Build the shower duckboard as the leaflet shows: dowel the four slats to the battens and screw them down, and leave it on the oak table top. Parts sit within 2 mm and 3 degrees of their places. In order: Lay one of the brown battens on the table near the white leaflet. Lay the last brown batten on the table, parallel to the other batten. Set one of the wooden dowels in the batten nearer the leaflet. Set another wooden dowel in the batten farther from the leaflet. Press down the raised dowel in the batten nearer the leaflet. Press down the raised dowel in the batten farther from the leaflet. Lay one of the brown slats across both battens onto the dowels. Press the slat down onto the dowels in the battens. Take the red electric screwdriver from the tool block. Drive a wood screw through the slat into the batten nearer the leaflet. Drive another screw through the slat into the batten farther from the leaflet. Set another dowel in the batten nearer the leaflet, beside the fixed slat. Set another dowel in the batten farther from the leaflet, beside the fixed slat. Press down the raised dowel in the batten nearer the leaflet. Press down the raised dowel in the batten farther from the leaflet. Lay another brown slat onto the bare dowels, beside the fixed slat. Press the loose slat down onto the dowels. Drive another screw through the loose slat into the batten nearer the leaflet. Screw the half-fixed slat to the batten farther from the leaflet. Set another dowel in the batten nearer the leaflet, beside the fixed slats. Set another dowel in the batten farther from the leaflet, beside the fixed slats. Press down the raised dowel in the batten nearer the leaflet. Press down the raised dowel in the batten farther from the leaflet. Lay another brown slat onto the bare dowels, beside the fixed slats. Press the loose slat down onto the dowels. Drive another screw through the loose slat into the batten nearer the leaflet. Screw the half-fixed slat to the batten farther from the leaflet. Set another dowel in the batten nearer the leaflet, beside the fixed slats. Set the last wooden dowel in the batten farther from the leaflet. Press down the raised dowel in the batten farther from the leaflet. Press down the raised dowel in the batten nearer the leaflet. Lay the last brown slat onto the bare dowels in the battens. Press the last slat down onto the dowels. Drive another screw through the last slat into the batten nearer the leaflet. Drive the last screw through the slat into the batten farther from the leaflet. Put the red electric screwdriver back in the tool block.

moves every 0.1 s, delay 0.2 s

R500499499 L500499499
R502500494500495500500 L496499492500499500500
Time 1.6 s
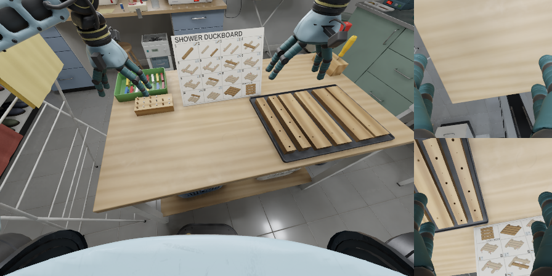C556 R562561347500600500400500500112t519434631i519566631m481566631r481434631e600518282 L439574345500600500600500500112t519566631i519434631m481434631r481566631e395532282 E500556

R506500488500488500500 L491500481500498500500
R510500479500478500500 L483500467500496500500
R514500472500470500500 L477499454500494500500
R516502468500464500500 L471499445500493500500
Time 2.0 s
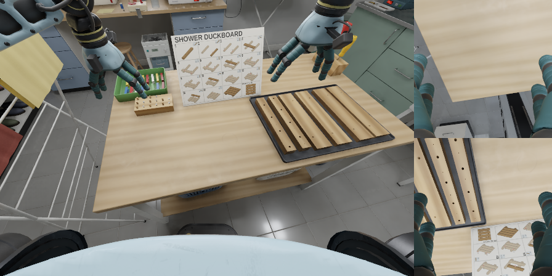C556 R563561344500600500401500487112t519434631i519566631m481566631r481434631e603519279 L436574339500600500600500502112t519566631i519434631m481434631r481566631e391533278 E500556

R518504466500461500500 L469499440499492500500
R518506466499460500500 L468500438499492500500
R519508466499459500500 L467499438499491500500
R518508466499459500500 L468500439498491500500
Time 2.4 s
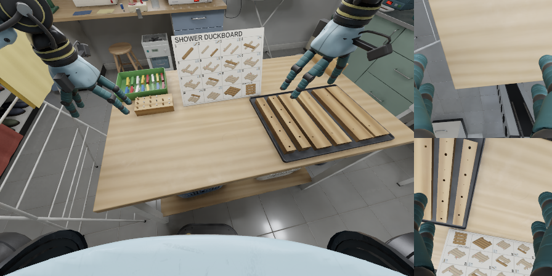C556 R570563333500600501417500445112t519434631i519566631m481566631r481434631e613524272 L426574320500600501599499511112t519566631i519434631m481434631r481566631e379538261 E500556

R519509465500459500500e520517474 L468500441498490501500
R518508466500460500500 L472500446498491501500
R518509466499460499500 L476499453498491501500
R518508467499459499500 L482500463498493500500
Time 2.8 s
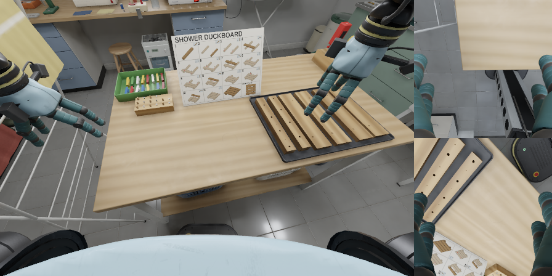C556 R576566322500600501454501411112t519434631i519566631m481566631r481434631e621530262 L415574300500600502597500523112t519566631i519434631m481434631r481566631e374548241 E500556

R517508470499459499500 L486500474498495500500
R515507472499459500500 L491500484
R514507474499460500500
R514507475499460500500
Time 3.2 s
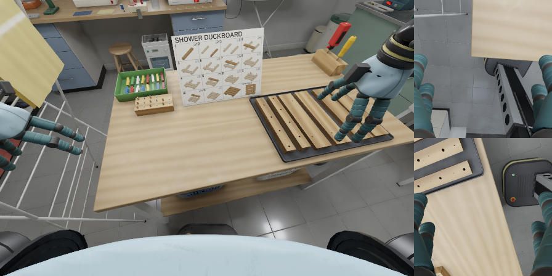C555 R582569311500600501502501400112t519434631i519566631m481566631r481434631e626538253 L409574290500600501596499529112t519566631i519434631m481434631r481566631e374554231 E500556

R514507475499460500500
R513506474500460500500
R513506474500460499500 L500499498
R513506474500460499500
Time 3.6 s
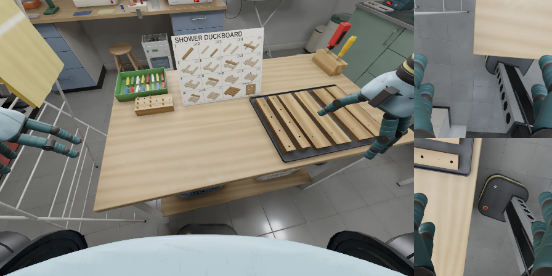C555 R586571304500600500544500410112t519434631i519566631m481566631r481434631e628544247 L409575289500600500596500529112t519566631i519434631m481434631r481566631e374554231 E500556

R513506475499460499500
R512505477499463500500
R511505480499468500500e500510478
R509504484499475500500e500505480
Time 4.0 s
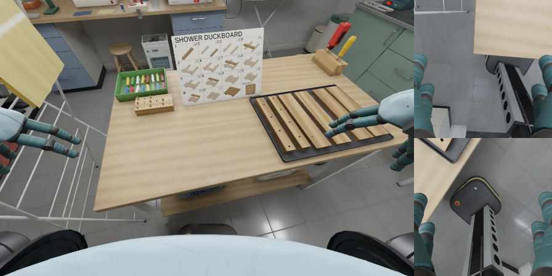C555 R591573294500600501584500446112t519434631i519566631m481566631r481434631e629552237 L409574289500600500596500529112t519566631i519434631m481434631r481566631e374554231 E500556

R506503488500482500500e499502485 L500500499
R503501492500489500500e499501491 Le499498498
hold
R501500498
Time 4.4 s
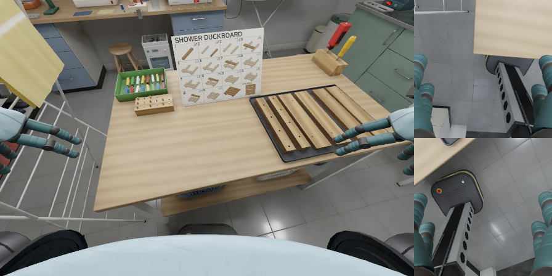C555 R594574290500600500595500468112t519434631i519566631m481566631r481434631e629553232 L409574289500600500596500529112t519566631i519434631m481434631r481566631e374554231 E500556

hold
hold
hold
hold
hold
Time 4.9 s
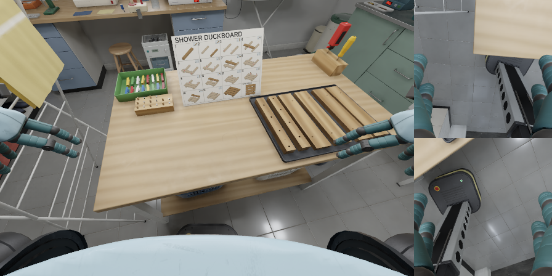C555 R594575289500600500596500470112t519434631i519566631m481566631r481434631e629554230 L409574289500600500596500529112t519566631i519434631m481434631r481566631e374553230 E500556

R500499498 L500499498
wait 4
E491498
E470494
E448489
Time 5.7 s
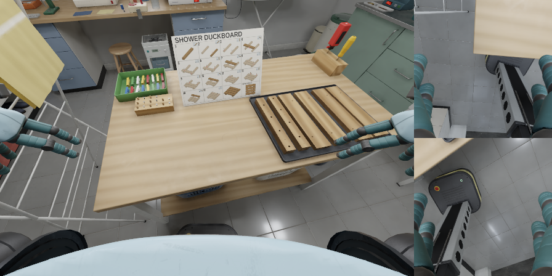C555 R594575289500600500596500470112t519434631i519566631m481566631r481434631e629554230 L409574289500600500596500529112t519566631i519434631m481434631r481566631e374553230 E500556

E441488
E456490
hold
hold
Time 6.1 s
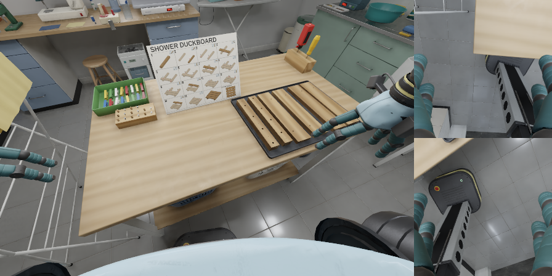C553 R581575306500600500599500490112t519434631i519566631m481566631r481434631e626555255 L399575269500600500588500548112t519566631i519434631m481434631r481566631e377554205 E489553

hold
hold
hold
hold
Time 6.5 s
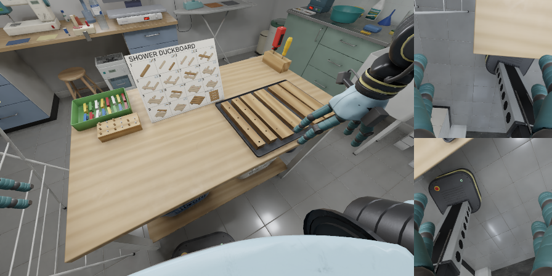C552 R577576310500600500600500495112t519434631i519566631m481566631r481434631e625555261 L398575263500600500585500552112t519566631i519434631m481434631r481566631e378554198 E486553

R495500510500497500500
R489500524500495500500
R484500541500492500500
R481501554500490500500t500506500i500494500m500494500r500506500
R480507561501488500500t500512500i500488500m500488500r500512500
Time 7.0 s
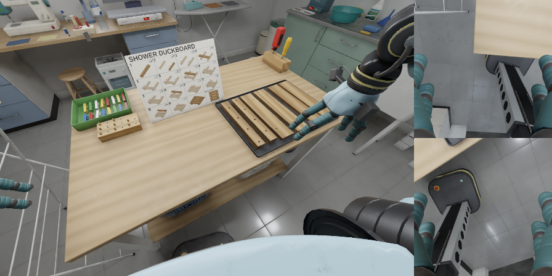C552 R574576317500600499600500500112t519434631i519566631m481566631r481434631e624551269 L397575263500600500585500552112t519566631i519434631m481434631r481566631e378554198 E486553

R481514564501487500500t500511500i500489500m500489500r500511500
R482521564502486500500t500511500i500489500m500489500r500511500
R483525563502486500500t500511500i500489500m500489500r500511500
R483528562502486500500t500511500i500489500m500489500r500511500e470494541
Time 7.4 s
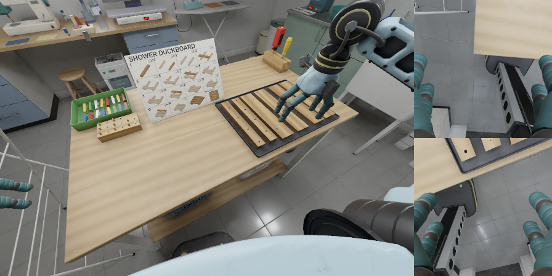C552 R567580339500600498599500515090t519447631i519553632m481553632r481447632e616545285 L398575263500600500585500552112t519566631i519434631m481434631r481566631e378554197 E486553

R483529562502487500500t500511500i500490500m500489500r500511500e467495539
R483528561503487500500t500511500i500490500m500490500r500510500e464497537
R484527559503487500500t500510500i500489500m500489500r500511500
R486523552503489500500t500505500i500491500m500496500r500504500
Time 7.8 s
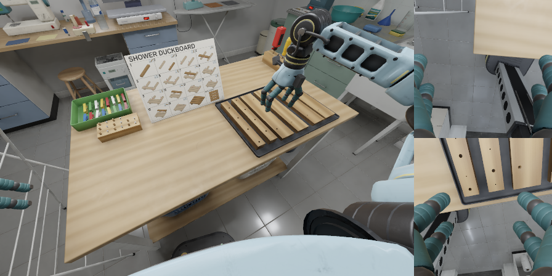C552 R561590361500600498595501531063t519462632i519541632m481541632r481459632e604543300 L398575263500600500585500552112t519566631i519434631m481434631r481566631e378554197 E486553

R488519544502491500500t500503499i500496499m500495499r500505499
R491514532502493500500t500504499i500496499m500496499r500504499
R494510522502495500500t500510498i500488497m500486497r500514497
R497505512t500499500i500499500m500498500r500502500
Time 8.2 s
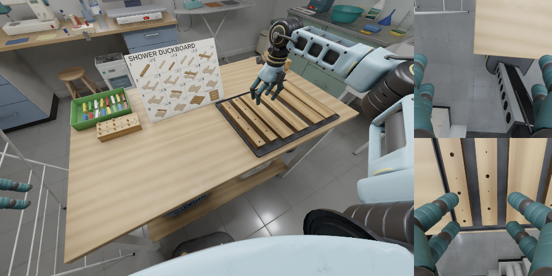C552 R556597377500600498591501542048t519469631i519533631m481534631r481466631e591544310 L398575263500600500585500552112t519566631i519434631m481434631r481566631e379554197 E486553

hold
Rt500495501
hold
hold
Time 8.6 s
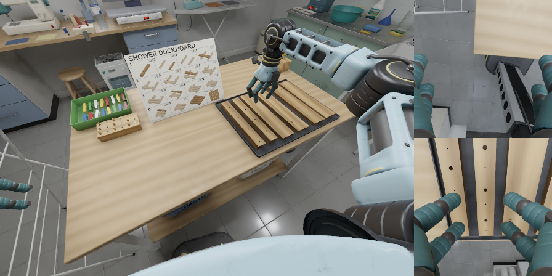C552 R555598380500600499590500544046t519468631i519531631m481531631r481469631e588545311 L398575263500600500585500552112t519566631i519434631m481434631r481566631e379554197 E486553

R501511501501499500500m500501500r500499500
R501523502
R501532504
R501534504501499501500
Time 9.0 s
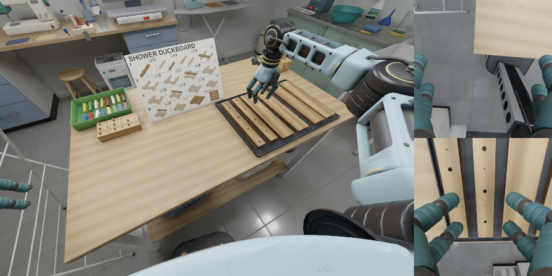C552 R555600381500600500589500545048t519468631i519532631m481532631r481468631e588545312 L398575263500600500585500552112t519566631i519434631m481434631r481566631e379554197 E486553

R502529503
R502521501
R501512500
R501505499
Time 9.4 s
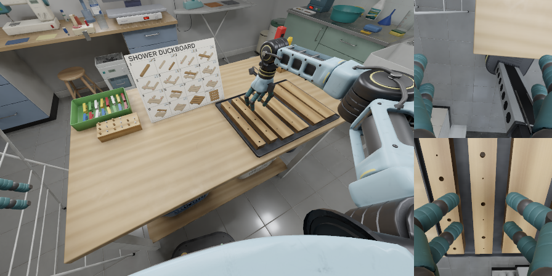C552 R555612383500600500589500546048t519468631i519532631m481532631r481468631e587550312 L398575263500600500585500552112t519566631i519434631m481434631r481566631e379554197 E486553

hold
hold
R500509499
R500519498
R500526498500500499500
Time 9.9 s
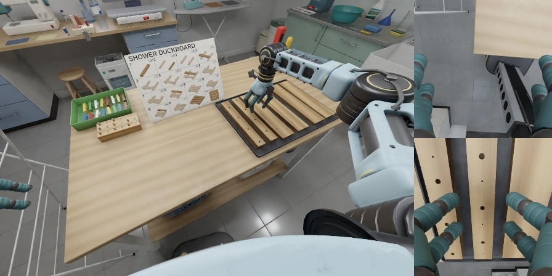C552 R556614383500600501589500546048t519468631i519532631m481532631r481468631e587551312 L398575263500600500585500552112t519566631i519434631m481434631r481566631e379554197 E486553

R501527498
R501525499
R500523499500500500500
R500518499
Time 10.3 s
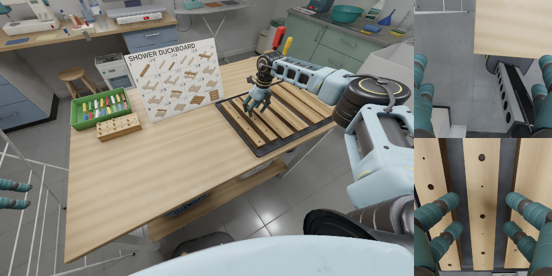C552 R556622383500600500589499546048t519468631i519532631m481532631r481468631e586554313 L398575263500600500585500552112t519566631i519434631m481434631r481566631e379554197 E486553

R501515498
R501509499
hold
hold
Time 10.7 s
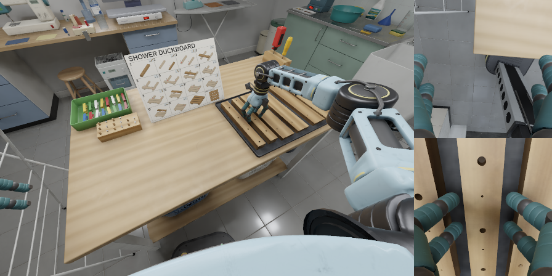C552 R556629382500600500589500546048t519468631i519532631m481532631r481468631e584558313 L398575263500600500585500552112t519566631i519434631m481434631r481566631e379554197 E486553

hold
Rt500505500i500495500m500495500r500505500
hold
Rt500505500i500495500m500495500r500505500
Rt500505500i500495500m500495500r500505500
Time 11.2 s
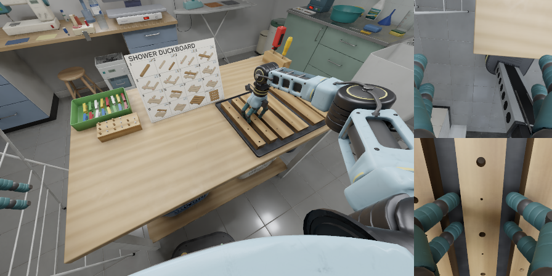C552 R556630383500600500589499546043t519471631i519530631m481530631r481470631e584558313 L398575263500600500585500552112t519566631i519434631m481434631r481566631e379554197 E486553

Rt500499500i500495500m500495500r500499500
Rt500501500i500499500m500499500r500501500
Rt500513496i500482494m500482494r500519494
Rt500526491i500466485m500466485r500537485
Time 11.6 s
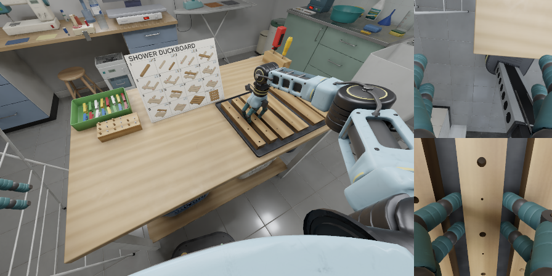C552 R556630383500600500589499546038t519472631i519526631m481526631r481472631e584558313 L398575263500600500585500552112t519566631i519434631m481434631r481566631e379554197 E486553

Rt500532485i500456474m500456475r500546474
Rm500457475r500544475
Rt500530486
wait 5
R501498498
hold
hold
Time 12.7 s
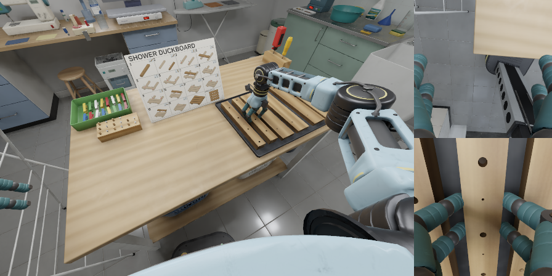C552 R556630382501600500589499546033t519476630i519525631m481525631r481475631e584558313 L398575263500600500585500552112t519566631i519434631m481434631r481566631e379554197 E486553

R500498499
hold
R500496499 L501499501
R500486499 L502493511501501500500
R500474499500499500500 L505488524501502500500
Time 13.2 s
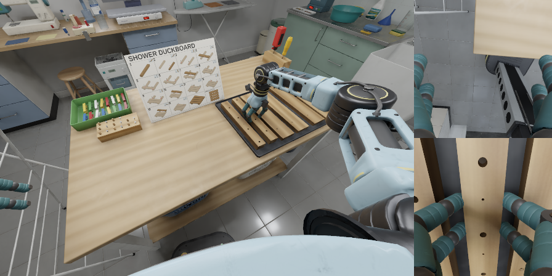C552 R556630382500600500589500546033t519476630i519525631m481525631r481475631e584558313 L398575263500600500585500552112t519566631i519434631m481434631r481566631e378554197 E486553

R500464499500495500500 L508486541500504501500
R500459499500489500500 L510489554500505501500
R495457497500478500500 L511493557501505500500
R487457495499469500500e497481501 L510497551501505500500
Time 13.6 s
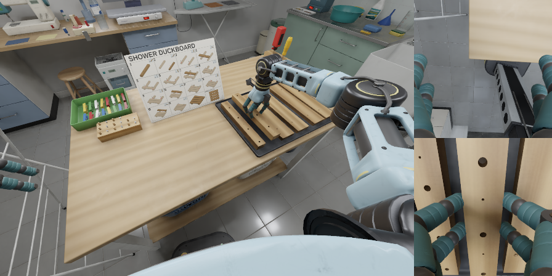C552 R556619382500600501586499550033t519476630i519525631m481525631r481475631e586553313 L400571276500600499587501549112t519566631i519434631m481434631r481566631e375547211 E486553

R471467489499462500500e493484502 L508499538502504500500
R455480483500459500500 L505500526
R443492480500457500500 L503500513
R438497479500457500500 L501500505501501500500
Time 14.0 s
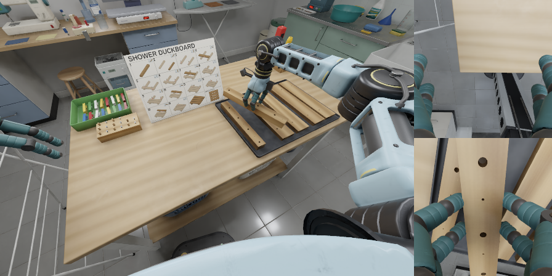C552 R549608380500600501564499577033t519476630i519525631m481525631r481475631e586549312 L402570290500600499589500545112t519566631i519434631m481434631r481566631e375543222 E486553

R438499479499458500500
R440499479500459500500
R446499481500463500500t500529487m500456474
R454499484500468500500
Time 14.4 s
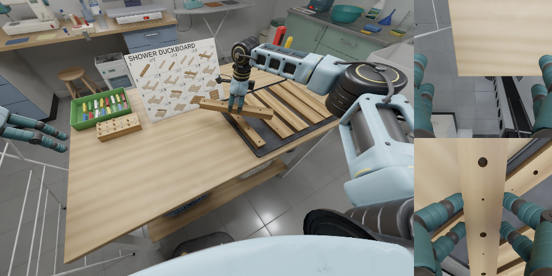C552 R525608372501600501510499600033t519476630i519525631m481525631r481475631e577548316 L403570293500600500590500544112t519566631i519434631m481434631r481566631e375542226 E486553

R466499487500476500500
R476499491500484501500
R488498494500491501500
R495498497
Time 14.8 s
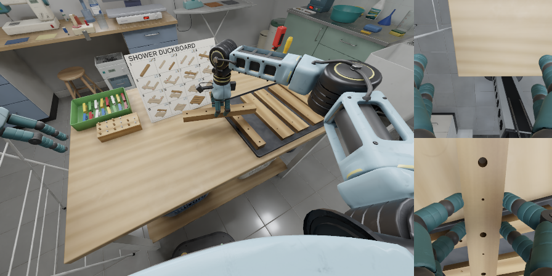C552 R512608368501600501477499597033t519476630i519525631m481524631r481475631e570548317 L403570293500600500590500544112t519566631i519434631m481434631r481566631e376542226 E486553

hold
R501499499
hold
hold
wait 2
